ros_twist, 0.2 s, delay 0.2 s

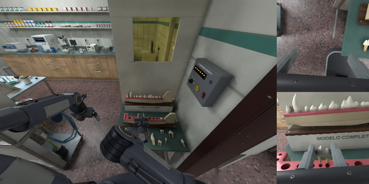R 560 -16 142, 98 2 -22, 2 -100 0, 33. L 425 330 263, 17 0 -98, 0 -100 0, 110. Base. Camera 59 3 789, 78 1 -62, 1 -100 0

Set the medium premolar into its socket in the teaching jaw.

right_twist: {linear: {x: -0.003, y: 0.004, z: -0.066}, angular: {x: 0.00, y: 0.04, z: 0.04}}
right_gripper: {position: 0.031}
left_twist: {linear: {x: 0.000, y: 0.000, z: 0.000}, angular: {x: 0.00, y: 0.00, z: 0.00}}
left_gripper: {position: 0.110}
cmd_vel: {linear: {x: 0.000, y: 0.000}, angular: {z: 0.00}}
